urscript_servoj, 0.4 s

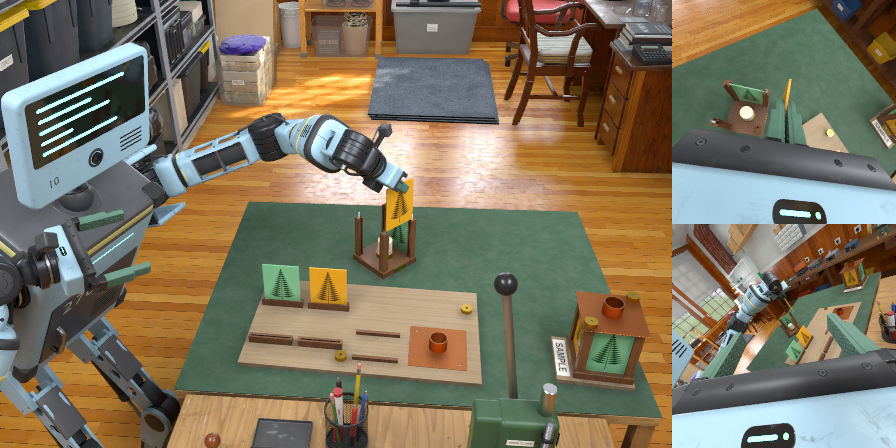R joints 96 50 -14 134 -88 60 42, 405 -139 415, 48 87 -7, 81 -47 -35, 110. L joints 142 40 -98 68 -124 102 84, 663 461 272, 30 66 -69, 92 -40 1, 2. Torso joints 371. Base. Camera 1130 -783 1028, -39 75 -54, 89 45 -2
servoj([1.6797, 0.8743, -0.2364, 2.3323, -1.5344, 1.0451, 0.7350]) # right
rq_move(0) # right
servoj([2.4800, 0.6944, -1.7057, 1.1890, -2.1584, 1.7785, 1.4743]) # left
rq_move(250) # left
set_torso([0.371])
set_base([0.000, 0.000, 0.0000])

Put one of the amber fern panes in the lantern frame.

servoj([2.4853, 0.7543, -1.6932, 1.1907, -2.1393, 1.7616, 1.4141]) # left
rq_move(255) # left
set_base([0.000, 0.000, 0.0001])
